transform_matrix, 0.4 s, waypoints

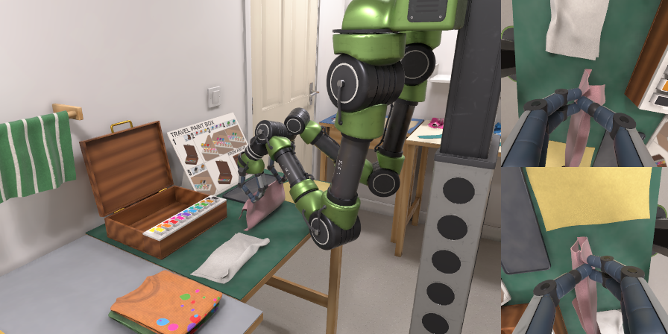R 472 -118 114, 0 -1 -100, -100 6 0, 0, tips 0 2 142, 12 12 145, -12 13 145. L 472 68 114, 0 0 -100, 99 10 0, 0, tips 0 -1 142, 12 -12 145, -12 -12 145. Base. Camera -168 1040 640, 52 -78 -34, -84 -55 -2
right matrix: -0.055 -0.998 0.000 0.472 -0.998 0.055 -0.006 -0.118 0.006 -0.001 -1.000 0.114; gripper: 0.000; thumb: 0.000 0.002 0.142; index: 0.012 0.012 0.145; middle: -0.012 0.013 0.145
left matrix: -0.102 0.995 0.001 0.472 0.995 0.102 0.000 0.068 0.000 0.001 -1.000 0.114; gripper: 0.000; thumb: 0.000 -0.001 0.142; index: 0.012 -0.012 0.145; middle: -0.012 -0.012 0.145
base: 0.000 0.000 0.000

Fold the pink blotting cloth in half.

right matrix: -0.055 -0.999 -0.001 0.428 -0.998 0.055 -0.005 -0.118 0.005 0.001 -1.000 0.075; thumb: 0.000 0.022 0.129; index: 0.012 -0.009 0.136; middle: -0.012 -0.005 0.137
left matrix: -0.102 0.995 0.000 0.428 0.995 0.102 -0.001 0.069 -0.001 0.000 -1.000 0.075; thumb: 0.000 -0.022 0.127; index: 0.012 0.006 0.137; middle: -0.012 0.007 0.136
